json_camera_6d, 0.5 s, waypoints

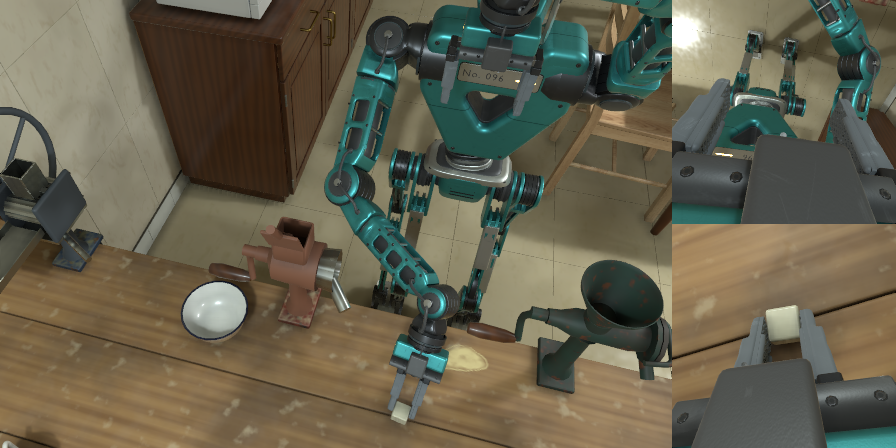R 125 337 974, -28 95 15, -92 -31 22, 30. L 214 -185 770, -1 60 80, -97 -21 15, 94. Camera 1004, 1 -60 -80
{"right": {"position": [0.125, 0.337, 0.974], "rotation": [-0.259, 0.076, -0.963, -0.923, -0.312, 0.224], "gripper": 0.030}, "left": {"position": [0.214, -0.185, 0.770], "rotation": [-0.254, 0.769, -0.587, -0.967, -0.208, 0.146], "gripper": 0.094}}

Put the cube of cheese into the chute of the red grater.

{"right": {"position": [0.122, 0.313, 0.950], "rotation": [-0.236, 0.083, -0.968, -0.936, -0.286, 0.204], "gripper": 0.025}, "left": {"position": [0.214, -0.185, 0.770], "rotation": [-0.254, 0.769, -0.587, -0.967, -0.208, 0.146], "gripper": 0.094}}
